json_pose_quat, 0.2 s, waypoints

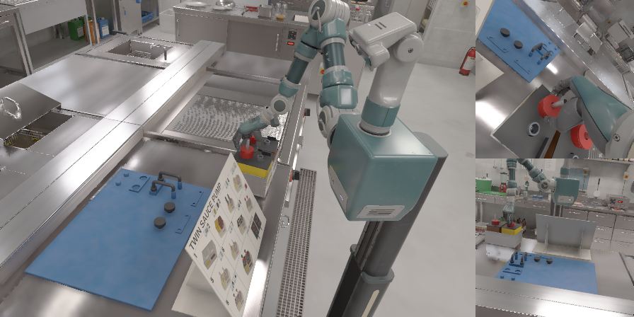R 276 -420 174, 0 1 -100, 98 -20 -1, 44, tips 15 17 124, 24 75 126, 6 75 125, -10 43 56, -22 41 51. Base. Camera 475 683 892, -12 -82 -57, -99 9 8
{"arm": {"position": [0.276, -0.420, 0.174], "rotation": [0.004, -0.776, -0.631, -0.001], "gripper": 0.044, "thumb": [0.015, 0.017, 0.124], "index": [0.024, 0.075, 0.126], "middle": [0.006, 0.075, 0.125], "ring": [-0.010, 0.043, 0.056], "little": [-0.022, 0.041, 0.051]}, "base": [0.000, 0.000, 0.000]}

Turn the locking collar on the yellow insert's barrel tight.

{"arm": {"rotation": [0.004, -0.839, -0.545, -0.002], "gripper": 0.029, "thumb": [0.018, 0.043, 0.118], "index": [0.023, 0.063, 0.123], "middle": [0.006, 0.062, 0.121], "little": [-0.021, 0.041, 0.051]}}
